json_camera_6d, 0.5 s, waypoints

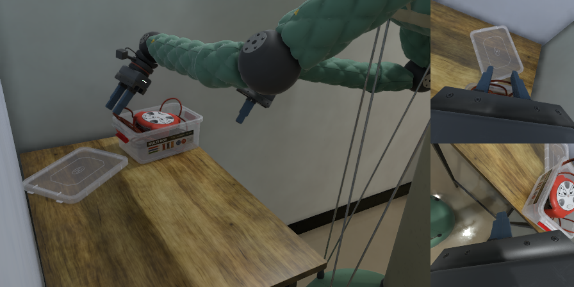R 77 -75 1201, -50 86 -1, -86 -50 -10, 0. L -288 -102 1105, -55 84 -5, -61 -36 71, 39. Camera 1326, 3 -90 -44
{"right": {"position": [0.077, -0.075, 1.201], "rotation": [0.093, 0.046, -0.995, -0.858, -0.503, -0.104], "gripper": 0.000}, "left": {"position": [-0.288, -0.102, 1.105], "rotation": [-0.573, -0.418, -0.705, -0.610, -0.357, 0.708], "gripper": 0.039}}

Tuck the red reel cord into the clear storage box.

{"right": {"position": [0.077, -0.075, 1.201], "rotation": [0.094, 0.047, -0.995, -0.858, -0.503, -0.104], "gripper": 0.000}, "left": {"position": [-0.270, -0.075, 1.134], "rotation": [-0.573, -0.418, -0.705, -0.609, -0.358, 0.707], "gripper": 0.039}}
